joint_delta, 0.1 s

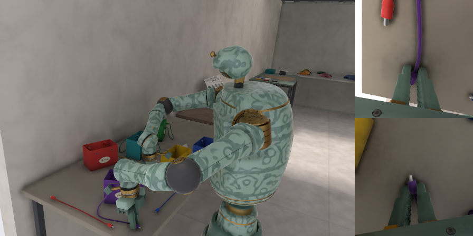R joints 85 16 -104 94 -123 92 45, 404 -38 13, -16 -2 -99, -13 99 0, 11. L joints 86 44 -104 96 -125 92 -2, 457 249 13, -14 8 -99, -47 -88 -1, 11. Torso joints 305. Base. Camera 367 1050 688, -5 -95 -31, -100 3 6

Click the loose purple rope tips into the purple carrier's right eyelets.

R497499499497500498499489 L499500499497499499499490 B500500500
